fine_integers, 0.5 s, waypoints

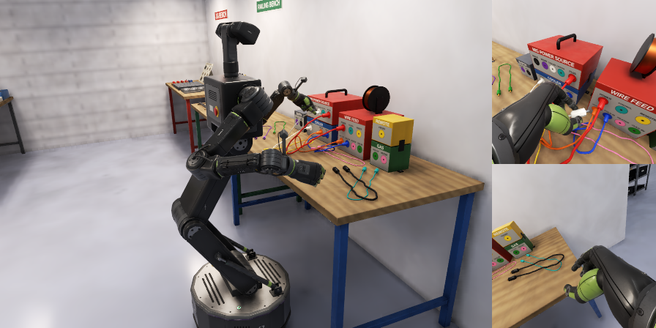R 155 -443 971, 55 60 -58, 73 -68 -1, 19, tips 15 24 124, 15 71 125, 7 43 74, -10 40 66, -22 39 60. L 556 196 1034, 47 -44 -77, -68 -73 0, 4, tips 15 -33 124, 16 -59 125, 7 -45 63, -10 -43 56, -22 -42 51. Base. Camera -488 -1468 1457, 33 88 -34, 93 -37 -5
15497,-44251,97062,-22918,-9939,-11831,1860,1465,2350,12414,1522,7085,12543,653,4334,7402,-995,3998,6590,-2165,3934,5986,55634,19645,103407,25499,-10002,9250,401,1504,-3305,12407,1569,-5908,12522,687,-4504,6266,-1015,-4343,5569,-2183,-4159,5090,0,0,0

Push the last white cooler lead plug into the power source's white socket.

15424,-44289,97057,-22920,-9953,-11837,1860,1478,2354,12415,1515,7053,12540,631,4321,7385,-1000,3996,6579,-2145,3935,5991,60109,32258,103058,28098,-5204,9982,0,1801,-5804,11407,1973,-3589,11406,683,-4510,6265,-1028,-4373,5544,-2140,-4158,5092,7,20,1
